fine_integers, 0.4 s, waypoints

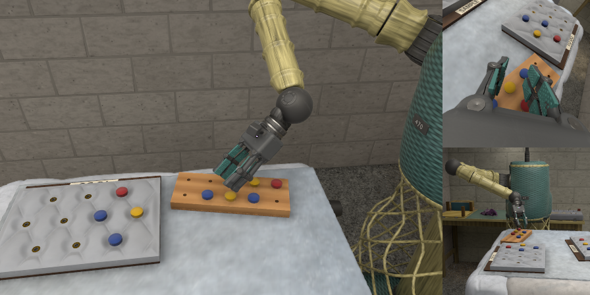R 670 30 101, 70 30 -65, 39 -92 0, 40. Camera 750 689 681, -7 -80 -60, -100 9 0
67030,3001,10092,-26564,-5338,-12243,4039

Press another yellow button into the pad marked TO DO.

66962,3087,8192,-26573,-5337,-12222,4039
